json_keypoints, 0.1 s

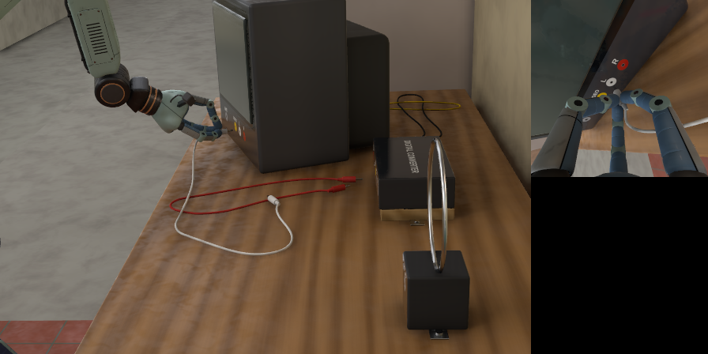R 375 499 63, 76 37 -53, -48 -23 -85, 6, tips 0 -9 142, 12 3 144, -11 3 144. Base. Camera 649 -1134 569, -10 93 -35, 99 8 -6
{"arm": {"points": [283.4, 455.2, 126.6, 381.0, 502.5, 73.7, 368.6, 496.5, 51.9], "thumb": [0.0, -8.8, 142.5], "index": [11.5, 3.1, 144.2], "middle": [-11.4, 3.4, 143.8]}, "base": [0.0, 0.0, 0.000]}

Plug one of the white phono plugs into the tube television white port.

{"arm": {"points": [293.5, 458.8, 126.7, 388.4, 506.7, 70.1, 378.7, 501.7, 53.3], "thumb": [0.0, -8.6, 142.4], "index": [3.7, 2.3, 140.3], "middle": [-3.7, 2.3, 140.5]}, "base": [0.0, -0.1, 0.000]}
